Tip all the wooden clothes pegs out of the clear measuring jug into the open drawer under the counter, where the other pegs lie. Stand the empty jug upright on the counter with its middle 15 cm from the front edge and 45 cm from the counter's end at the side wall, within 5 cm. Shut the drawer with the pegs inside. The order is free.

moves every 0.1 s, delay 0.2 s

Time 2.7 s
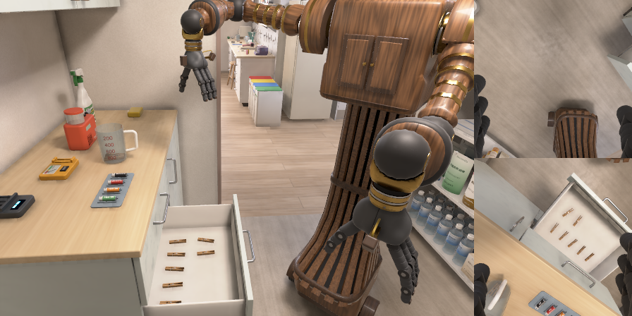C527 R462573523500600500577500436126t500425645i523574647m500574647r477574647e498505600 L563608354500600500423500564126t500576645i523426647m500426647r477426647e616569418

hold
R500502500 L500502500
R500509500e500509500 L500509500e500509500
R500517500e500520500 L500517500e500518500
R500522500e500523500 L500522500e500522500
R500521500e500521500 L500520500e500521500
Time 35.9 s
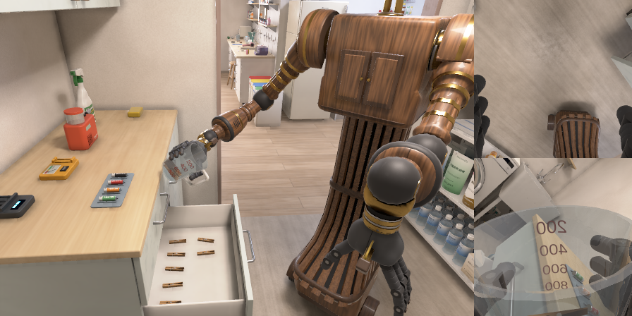C527 R453620479474501403438423516075t500452644i523545646m500545646r477545647e526593593 L563620354500600500423500564126t500576645i523426647m500426647r477426647e616580418

R463481519494507476500
R460488519494509478500
R458494520495511481500
R456497520496512483500
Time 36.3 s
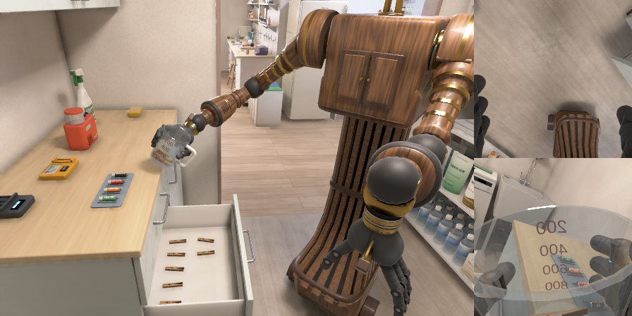C527 R437611487467503406415455528075t500452644i523545646m500545646r477545647e518584597 L563620354500600500423500564126t500576645i523426647m500426647r477426647e616581418

R456499520496512483500
R459501518495512484500
R463503516495511486500
R470506513496509489500
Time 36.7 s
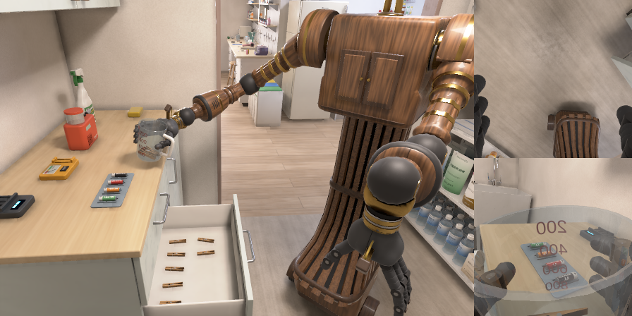C527 R417610496452508412413482546075t500452644i523545646m500545646r477545647e513582593 L563620354500600500423500564126t500576645i523426647m500426647r477426647e616581418

R477509510497507492500
R485511507498505495500
R493511504499503497500
R498510502
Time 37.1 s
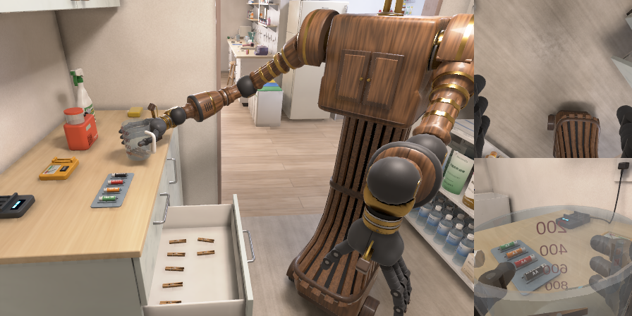C527 R405613501444511418417497556075t500452644i523545646m500545646r477545647e511584588 L563620354500600500423500564126t500576645i523426647m500426647r477426647e616581418

R500508501
R500505500
R500502500
hold
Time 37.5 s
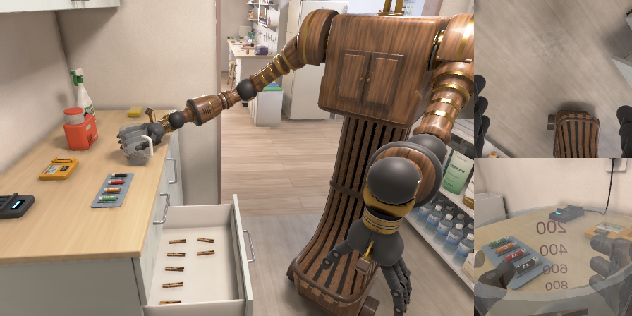C527 R403618503443512419418500558075t500452644i523545646m500545646r477545647e511587584 L563620354500600500423500564126t500576645i523426647m500426647r477426647e616581418

hold
R501500501t500508501i500493500m500493500r500493500
Rt500499500i500500501m500500501r500500501
Rt500499500i500501500m500502500r500502500
R500499500t500498500i500503500m500503500r500503500
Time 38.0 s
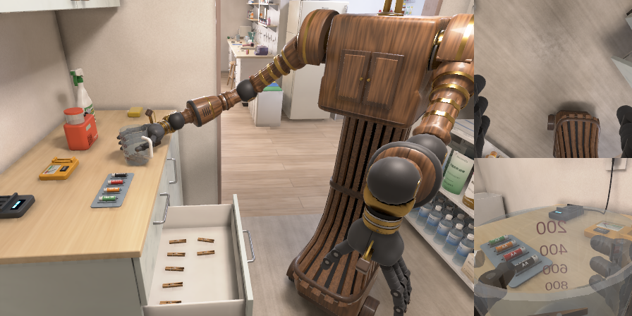C527 R403619503442512419418500558076t500452644i523545646m500545647r477545647e512587584 L563620354500600500423500564126t500576645i523426647m500426647r477426647e616581418

Rt500498500i500503499m500503499r500503499
Rt500493501i500508500m500509500r500509500
Rt500487500i500515500m500513500r500513500
Rt500487500i500514500m500511500r500511500
Rt500493500i500507500
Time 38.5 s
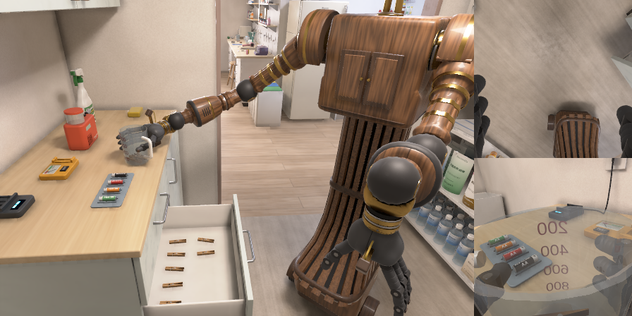C527 R403619503442512419418500558085t500447644i523551646m500550646r477550647e511587583 L563620354500600500423500564126t500576645i523426647m500426647r477426647e616581418

Rt500498500i500501500
Ri500498500
hold
hold
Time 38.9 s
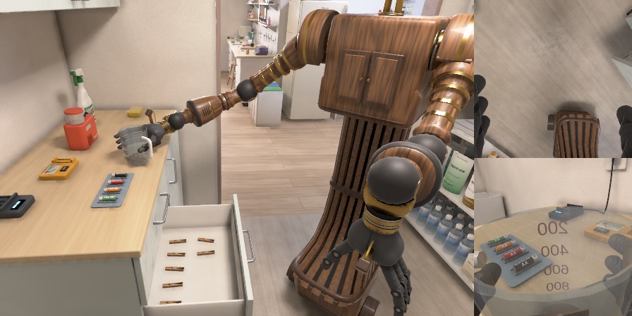C527 R403619503442512419418500558105t500438645i523562647m500561647r477560647e511587583 L563620354500600500423500564126t500576645i523426647m500426647r477426647e616581418

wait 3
R499499501
hold
R498500501
R498500502
R498500502
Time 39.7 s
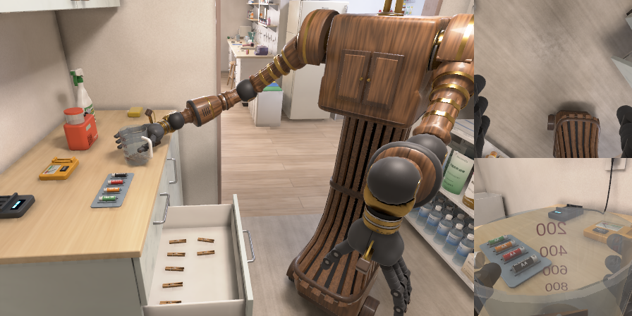C527 R403618503443512419418500558106t500437645i523561647m500561647r477560647e511587583 L563620354500600500423500564126t500576645i523426647m500426647r477426647e616581418

R498500502
R498499502
hold
hold
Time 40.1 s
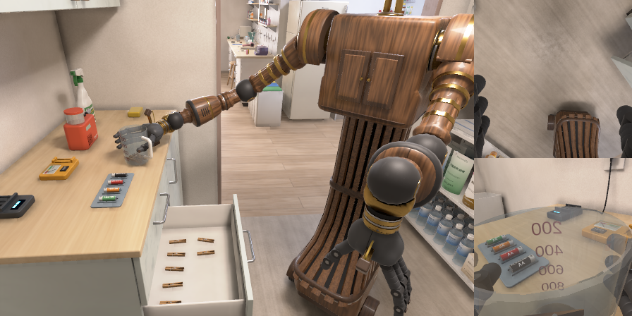C527 R402619504443512419418500558106t500437645i523561647m500561647r477560647e511586582 L563620354500600500423500564126t500576645i523426647m500426647r477426647e616581418

hold
Rt500501500
R499500501
hold
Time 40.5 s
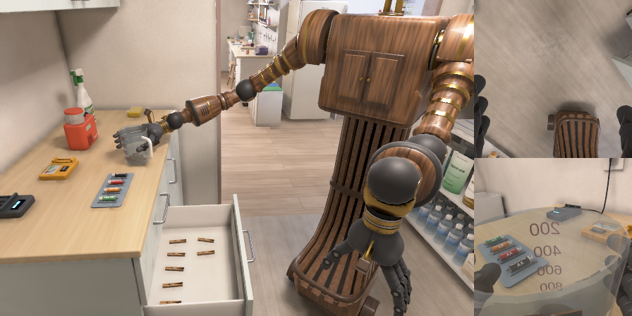C527 R401619504442512419418500558106t500437645i523561647m500561647r477560647e511586582 L563620354500600500423500564126t500576645i523426647m500426647r477426647e616581418

hold
hold
R500499501
R499499501
Rt500500501
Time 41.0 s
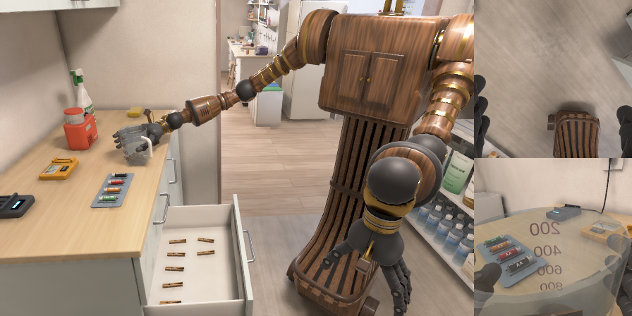C527 R401619504442512419419500558105t500438645i523561647m500561647r477560647e510586582 L563620354500600500423500564126t500576645i523426647m500426647r477426647e616581418

hold
hold
hold
Rt500501500
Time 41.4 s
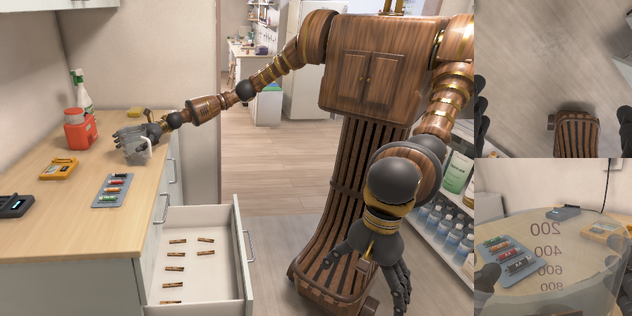C527 R401618504442512419418500558106t500437645i523561647m500561647r477560647e510586582 L563620354500600500423500564126t500576645i523426647m500426647r477426647e616581418

R500500501
R499500501
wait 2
R500499501
R499499501t500500499
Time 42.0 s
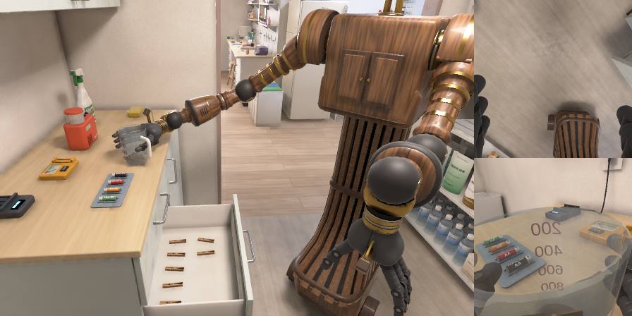C527 R400619504442512419418500558105t500438645i523561647m500561647r477560647e510586582 L563620354500600500423500564126t500576645i523426647m500426647r477426647e616581418

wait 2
R500500501
hold
R499500501
hold
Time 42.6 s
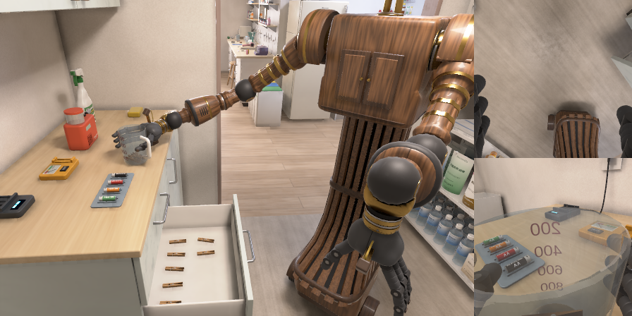C527 R400619505442512419418500558105t500438644i523561647m500561647r477560647e510586582 L563620354500600500423500564126t500576645i523426647m500426647r477426647e616581418

Rt500500501
R500499501
R499499501
hold
hold
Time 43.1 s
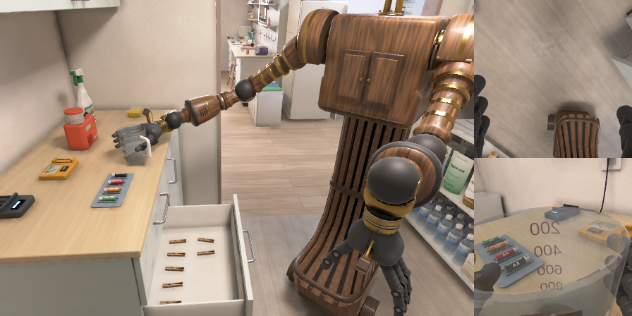C527 R400619505442512419419500558106t500437645i523561647m500561647r477560647e510586581 L563620354500600500423500564126t500576645i523426647m500426647r477426647e616581418

hold
Ri500495500m500495500r500495500
hold
Ri500495500m500495500
Ri500495500m500495500r500495500
Ri500495500m500495500r500495500
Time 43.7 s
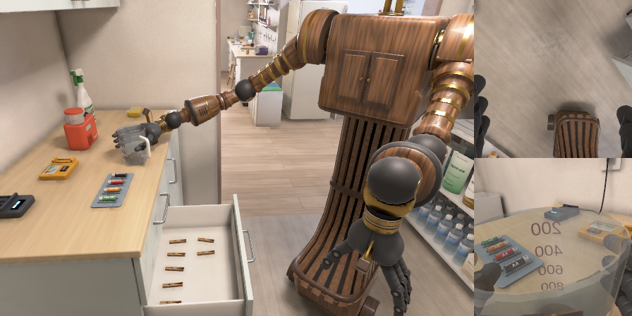C527 R400619505442512419418500558102t500437645i523557646m500556646r477556647e510586581 L563620354500600500423500564126t500576645i523426647m500426647r477426647e616581418

Ri500495500m500495500r500495500
Ri500495500m500495500r500495500
Ri500495500m500495500r500495500
Ri500495500m500495500r500495500
Ri500495500m500495500r500495500
Ri500495500m500495500r500495500
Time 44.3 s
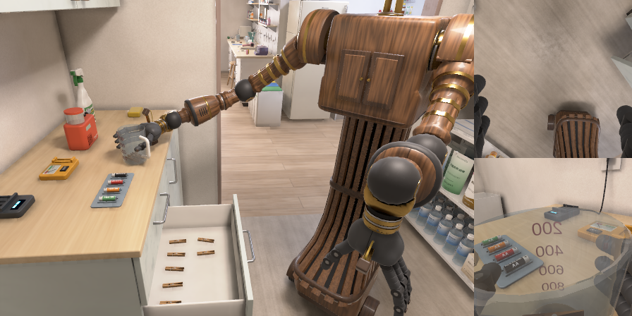C527 R399619505442512419419500558094t500437645i523548646m500548646r477548647e510586581 L563620354500600500423500564126t500576645i523426647m500426647r477426647e616581418

Ri500495500m500495500r500495500
Ri500495500m500495500r500495500
Ri500495500m500495500r500495500
Ri500495500m500495500r500495500
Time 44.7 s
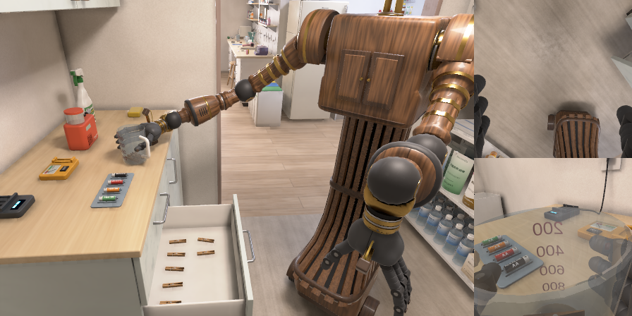C527 R399619505442512419419500558088t500437645i523542646m500542646r477542647e510586581 L563620354500600500423500564126t500576645i523426647m500426647r477426647e616581418

Ri500495500m500499500r500499500
Rt500516500i500497500m500497500r500497500
Rt500525500i500494500m500494500r500494500
Rt500530499i500491499m500489499r500489499
Rt500523499i500487498m500487498r500487498
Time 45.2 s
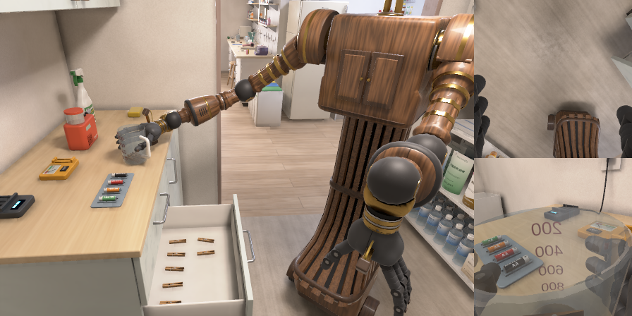C527 R399619505442512419418500558083t500440645i523541647m500541647r477541647e510586581 L563620354500600500423500564126t500576645i523426647m500426647r477426647e616581418

Rm500486498r500486498
hold
hold
R500497501
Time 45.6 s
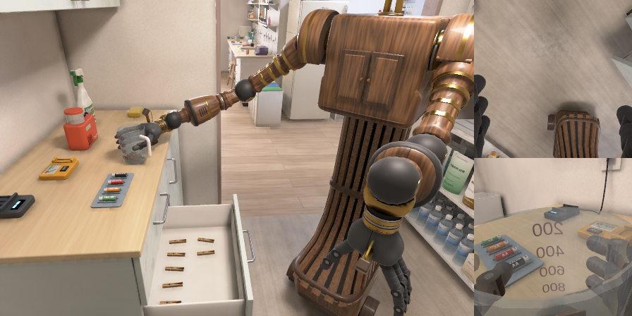C527 R399619505442512419419500558074t500450644i523541646m500542647r477541647e510586581 L563620354500600500423500564126t500576645i523426647m500426647r477426647e616581418

R501493501
R503489499
R507487498500499500500
R514486496499497501500
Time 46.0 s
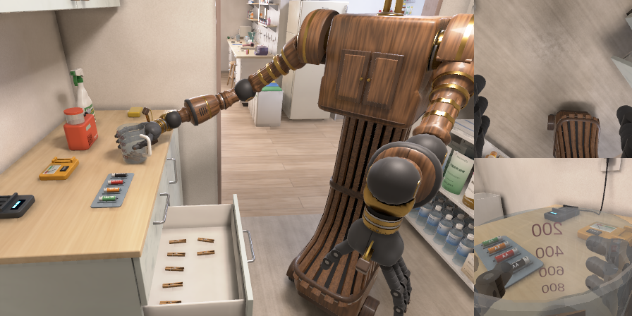C527 R400617505442512419419500558074t500450644i523541646m500541646r477541647e510585583 L562620354500600500423500564126t500576645i523426647m500426647r477426647e616581418

R521487494498495501500
R530490491497493501500
R538493489496491501500
R545497487495489501500
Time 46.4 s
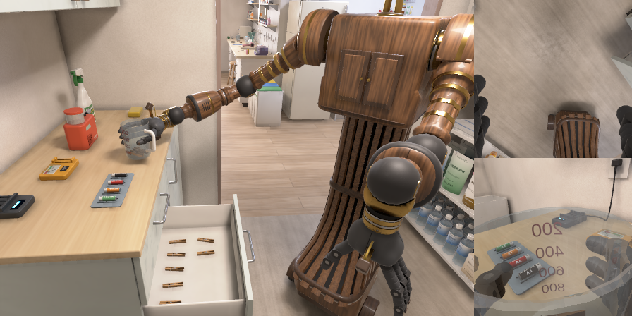C527 R407611503447510416415500553074t500450644i523541646m500541646r477541647e512582591 L563620354500600500423500564126t500576645i523426647m500426647r477426647e616580418

R549500485495488501500
R550501484495488501500
R551500484495487500500
R551500484495487500500
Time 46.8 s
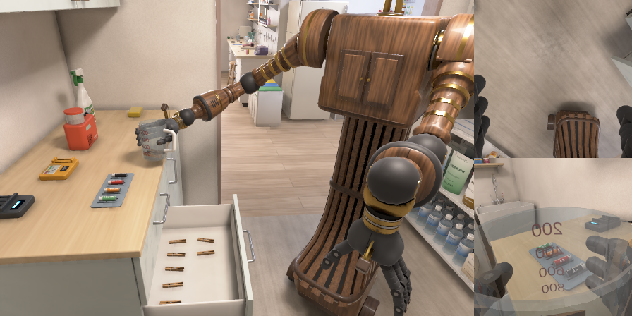C527 R425611497459504409409502541074t500450644i523541646m500541646r477541647e515581597 L563620354500600500423500564126t500576645i523426647m500426647r477426647e616580418

R550501484495487500500
R547505485496489502500
R542510485498491504500
R535517485500493506500
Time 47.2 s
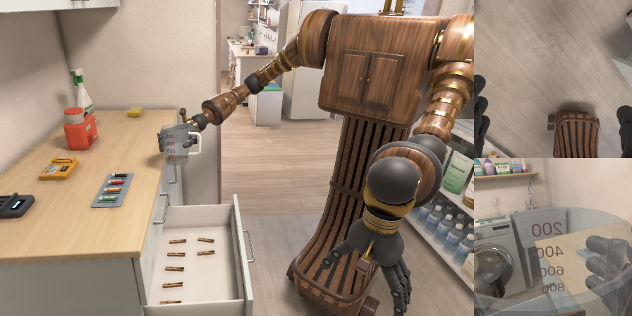C527 R450611489479496402402504521074t500450644i523541646m500541646r477541647e523585601 L563620354500600500423500564126t500576645i523426647m500426647r477426647e616580418

R527525486503495509500
R518533487506498514500
R511540487508501517500
R506545487510502519500
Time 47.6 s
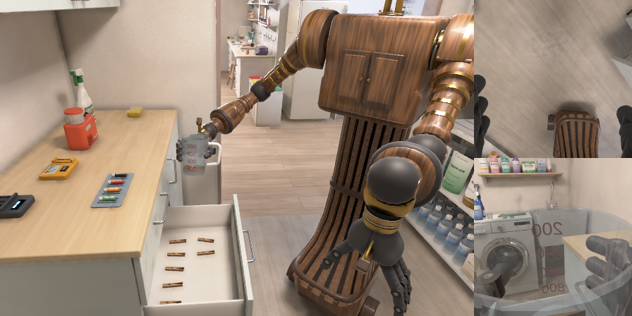C527 R464619483487495401401495513074t500450644i523541646m500541646r477541647e529592597 L563620354500600500423500564126t500576645i523426647m500426647r477426647e616581418

R503547488512503520500
R502549488513503520500
R502549488513502520500
R502549488513501520500
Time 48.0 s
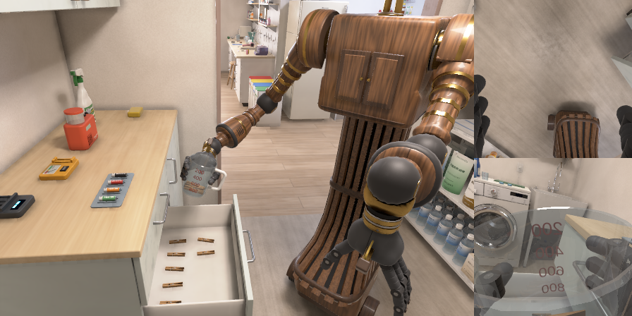C527 R467639477484504401407465513074t500450644i523541646m500541646r477541647e536603587 L563620354500600500423500564126t500576645i523426647m500426647r477426647e616581418

R502548488513500520500
R501546488513500520500
R501544488513500521500
R501537488513499522500
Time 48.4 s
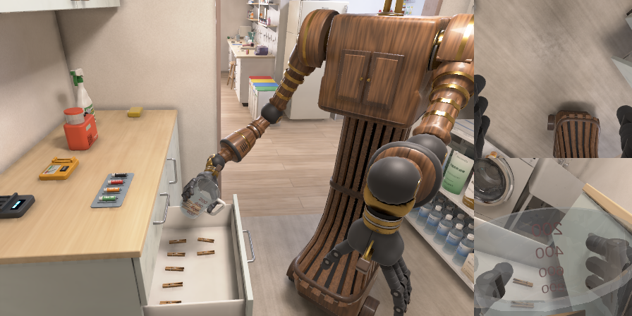C527 R468661472479517404424436505074t500450644i523541646m500541646r477541647e540610573 L563620354500600500423500564126t500576645i523426647m500426647r477426647e616581418

R500530488513499523500
R498522489513499524500
R498515489513498526500
R497509489513497527500
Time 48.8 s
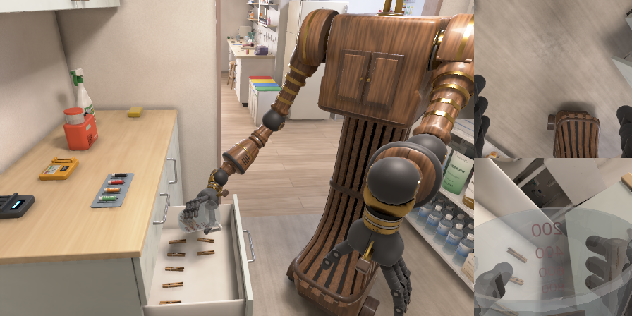C527 R468679466472526407450414491074t500450644i523541646m500541646r477541647e541613559 L563620354500600500423500564126t500576645i523426647m500426647r477426647e616581418

R496505489512497528500
R496504489513498528500
R497503488514498528500
R497503489515497527500
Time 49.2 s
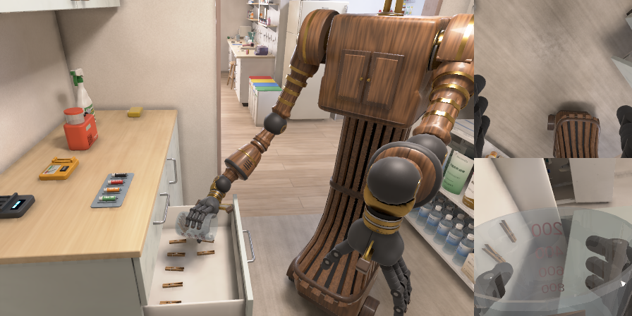C527 R466684462464530411489404472074t500450644i523541646m500541646r477541647e542614552 L563620354500600500423500564126t500576645i523426647m500426647r477426647e616581418

R497504489515497527500
R496503489515497527500
R496502488516497526500
R497503489517497525500
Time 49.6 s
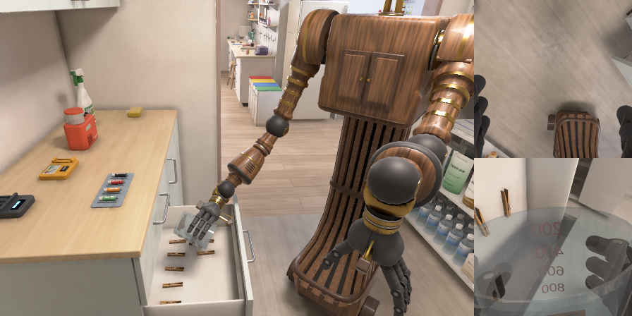C527 R464686456453531417534420451074t500450644i523541646m500541646r477541647e543614545 L563620354500600500423500564126t500576645i523426647m500426647r477426647e616581418

R497502489517497523500
R497503490517497522500
R496503491517497521500
R498502492515497518500
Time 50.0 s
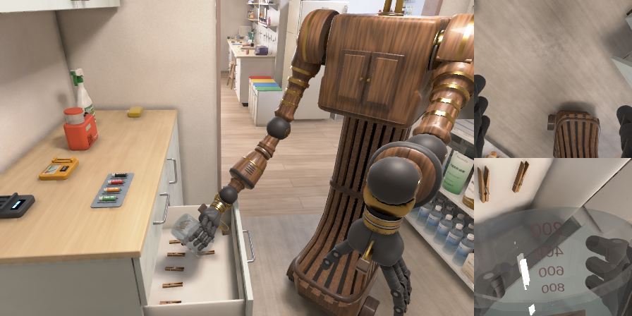C527 R463687451446532422559448438074t500450644i523541646m500541646r477541647e544614540 L563620354500600500423500564126t500576645i523426647m500426647r477426647e616581418

R498501493512498515500
R499501495509498511500
R500501497506499507500
R499500499503500503500
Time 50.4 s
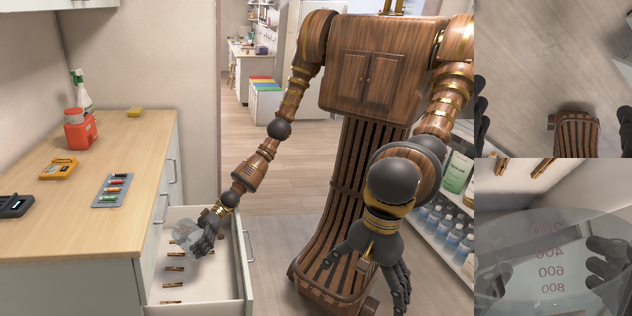C527 R461689448440533427572481433074t500450644i523541646m500541646r477541647e543612534 L563620354500600500423500564126t500576645i523426647m500426647r477426647e616581418

R500499500
hold
hold
R500499500
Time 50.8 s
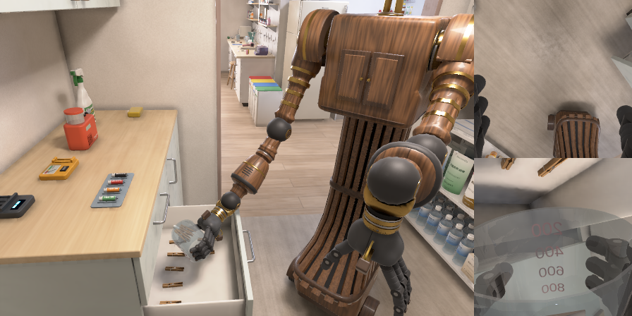C527 R461689447439533428573489433074t500450644i523541646m500541646r477541647e543612532 L563620354500600500423500564126t500576645i523426647m500426647r477426647e616581418

Rt500511502i500492500m500492499r500492499
Rt500508502i500494500m500494499r500494499
Rt500505502i500495500m500495500r500495500
Rt500505502i500496500m500496500r500496500
Rt500504501i500497500m500497500r500497500
Rt500504501
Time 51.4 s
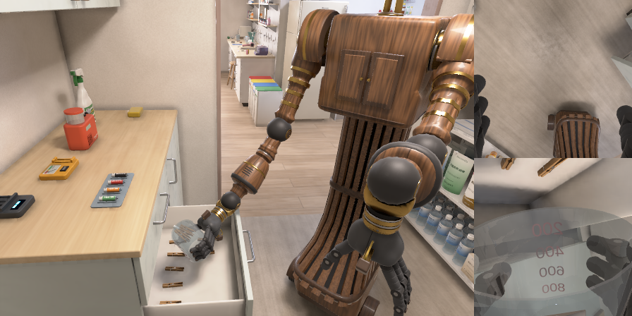C527 R461689447439533428573489433077t500448645i523542646m500542646r477542647e543612532 L563620354500600500423500564126t500576645i523426647m500426647r477426647e616581418

Rt500503501i500497500m500497500r500497500
hold
Rt500503501i500497500
Rt500503500m500497500
Ri500498500
Rt500503500
Rr500498500
hold
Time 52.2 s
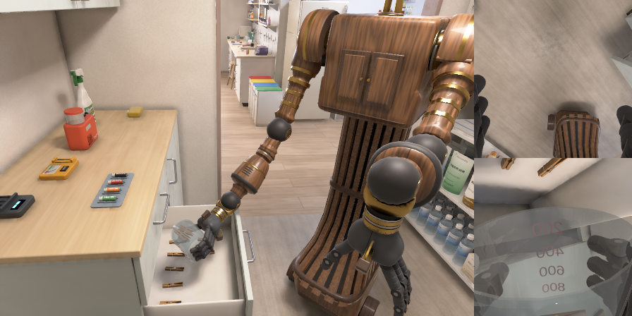C527 R461689447439533428573489433080t500445645i523542647m500542647r477542647e543612532 L563620354500600500423500564126t500576645i523426647m500426647r477426647e616581418

hold
Rm500498500
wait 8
Rt500501500i500499500m500499500r500499500
Rt500500499i500500501m500500501r500500501
Rt500498500i500502500m500502500r500502500
Rt500497500i500503500m500503500r500503500
hold
hold
hold
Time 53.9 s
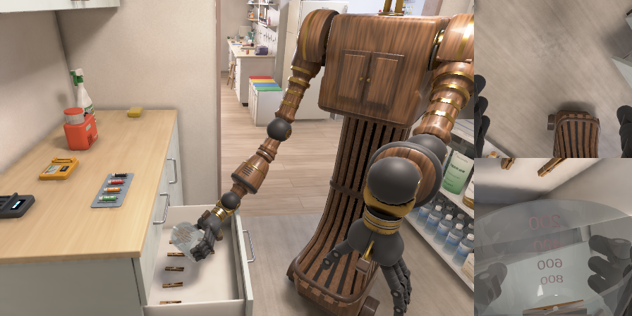C527 R461689447439533428573489433084t500443644i523544647m500544647r477544647e543612532 L563620354500600500423500564126t500576645i523426647m500426647r477426647e616581418

hold
Rt500501500r500499500
hold
Rr500498500
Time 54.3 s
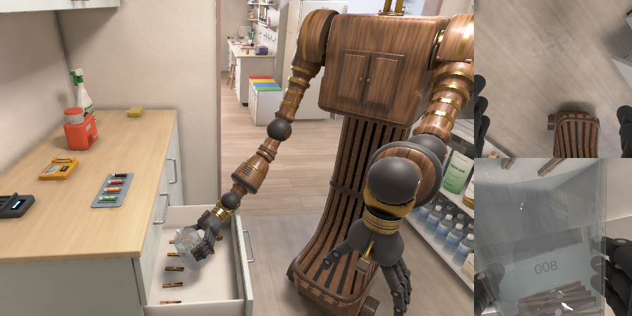C527 R461689447439533428573489433087t500441644i523546647m500546647r477546647e543612532 L563620354500600500423500564126t500576645i523426647m500426647r477426647e616581418

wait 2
Rt500501501
hold
Rt500502501
Rt500502500r500498499
hold
Rt500502500
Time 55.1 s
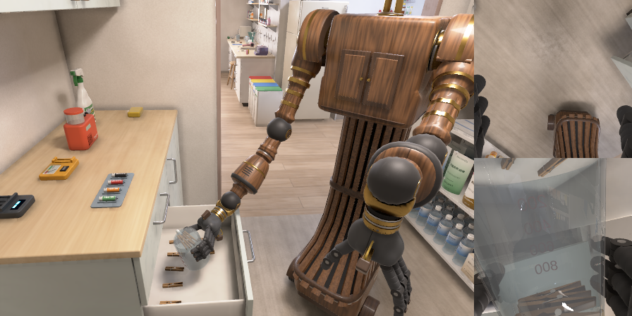C527 R461689447439533428573489433087t500441645i523546647m500546647r477546647e543612532 L563620354500600500423500564126t500576645i523426647m500426647r477426647e616581418

Rr500497500
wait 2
Rt500502500
hold
Rr500497501
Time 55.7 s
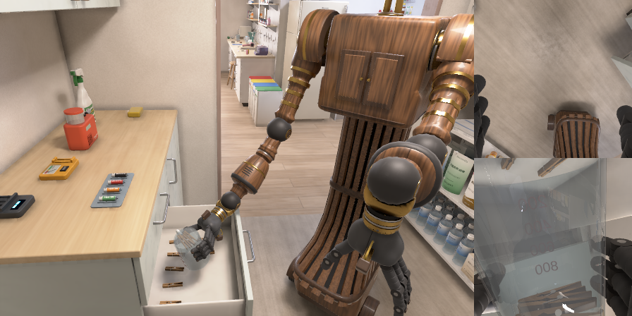C527 R461689447439533428573489433087t500442645i523546647m500546647r477546646e543612532 L563620354500600500423500564126t500576645i523426647m500426647r477426647e616581418

hold
hold
Rr500496500
hold
Rt500501500
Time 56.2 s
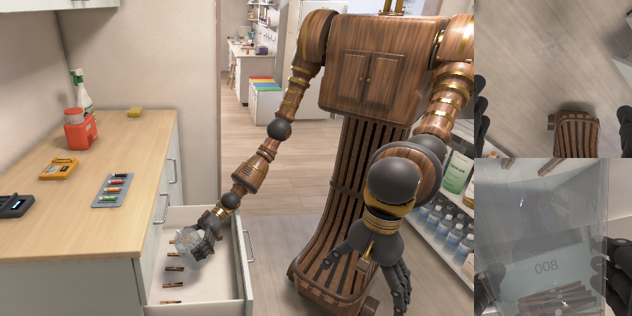C527 R461689447439533428573489433086t500442644i523546647m500546647r477546647e543612532 L563620354500600500423500564126t500576645i523426647m500426647r477426647e616581418

hold
hold
hold
hold
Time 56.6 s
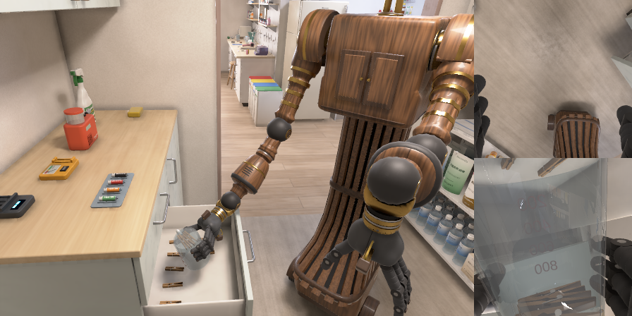C527 R461689447439533428573489433087t500442644i523546647m500546647r477546647e543612532 L563620354500600500423500564126t500576645i523426647m500426647r477426647e616581418

hold
hold
hold
hold
hold
hold
hold
hold
Rt500501501
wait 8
Rt500502500
hold
hold
hold
hold
hold
Rt500501500
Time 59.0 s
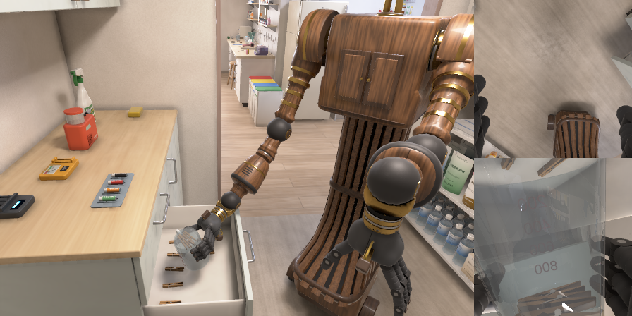C527 R461689447439533428573489433087t500441645i523546647m500546647r477546647e543612532 L563620354500600500423500564126t500576645i523426647m500426647r477426647e616581418

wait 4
Rr500497499
hold
hold
Rr500497500
hold
Rt500502500
hold
hold
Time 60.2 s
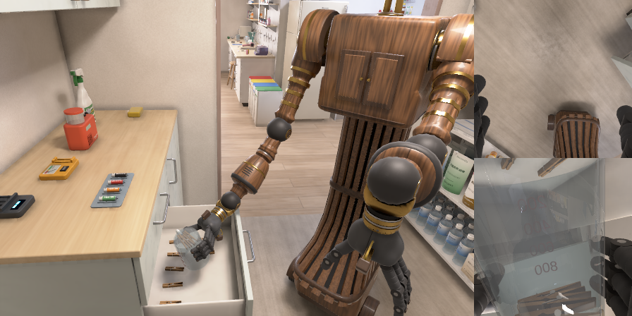C527 R461689447439533428573489433087t500441644i523546647m500546647r477545646e543612532 L563620354500600500423500564126t500576645i523426647m500426647r477426647e616581418

Rr500497501
hold
hold
hold
hold
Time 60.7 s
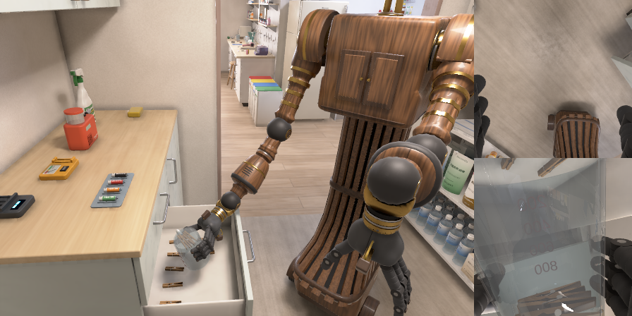C527 R461689447439533428573489433087t500441644i523546647m500546647r477545647e543612532 L563620354500600500423500564126t500576645i523426647m500426647r477426647e616581418

hold
hold
hold
Rt500501501
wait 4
Rr500497499
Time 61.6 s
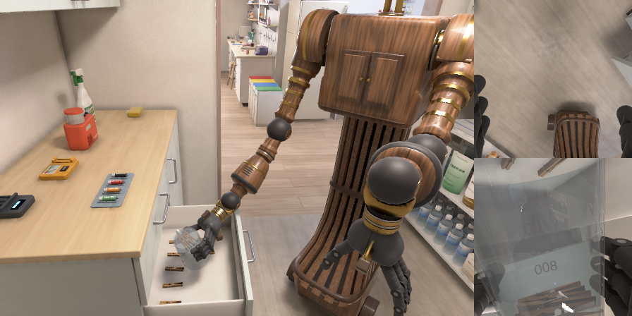C527 R461689447439533428573489433088t500441645i523546647m500546647r477545647e543612532 L563620354500600500423500564126t500576645i523426647m500426647r477426647e616581418

Rt500502500
hold
hold
Rr500497500
hold
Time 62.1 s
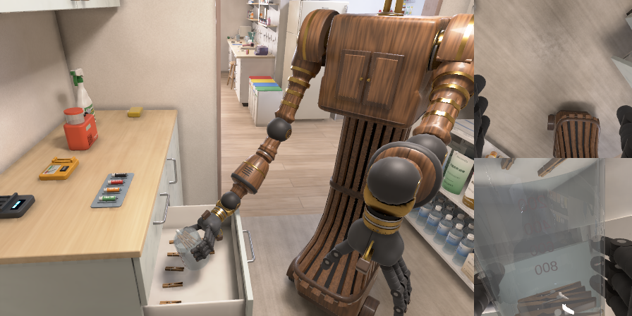C527 R461689447439533428573489433087t500441645i523546647m500546647r477545646e543612532 L563620354500600500423500564126t500576645i523426647m500426647r477426647e616581418

hold
hold
Rr500497501
hold
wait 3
